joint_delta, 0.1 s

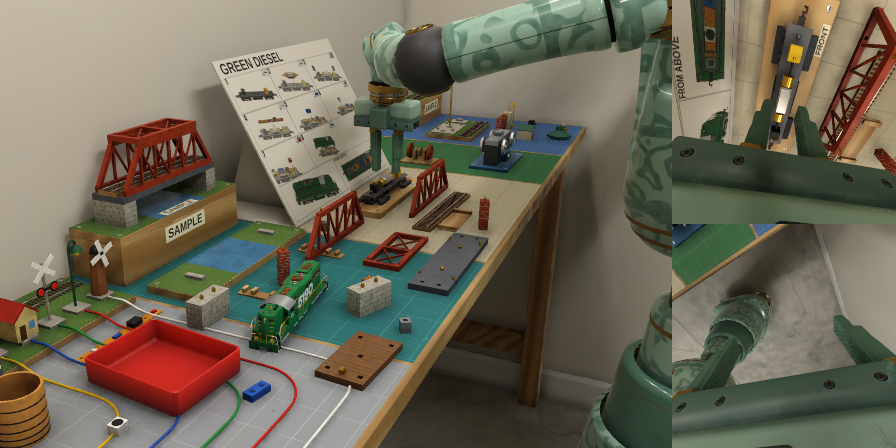R joints 22 128 -17 128 147 -85 46, 296 -416 292, 0 0 -100, 0 -100 0, 110. L joints 75 25 -78 75 105 -105 6, 547 144 66, 1 -2 -100, -97 -25 0, 27. Torso joints 369. Base. Camera -207 1180 421, 61 -72 -34, -76 -65 0

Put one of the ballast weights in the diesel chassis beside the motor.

R500500500501500500501500 L528572497602552463567500 B500500500
